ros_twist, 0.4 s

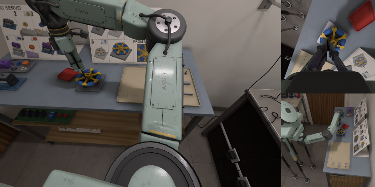R 587 380 142, 0 0 -100, 74 67 0, 4. Base. Camera 230 16 488, 60 13 -79, 21 -98 0

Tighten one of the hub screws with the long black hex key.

twist: {linear: {x: -0.003, y: -0.001, z: 0.010}, angular: {x: 0.00, y: 0.00, z: 0.37}}
gripper: {position: 0.000}
cmd_vel: {linear: {x: 0.000, y: 0.000}, angular: {z: 0.000}}
